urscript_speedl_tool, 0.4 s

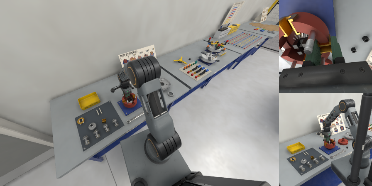R -111 619 496, -1 100 0, -57 -1 82, 25. Base. Camera 1564, 0 77 63, 100 0 0

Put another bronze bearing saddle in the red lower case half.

speedl(in_tool([0.000, 0.000, 0.014, 0.00, 0.00, 0.00]), a=5)
rq_move(255)
set_base([0.000, 0.000, 0.000])
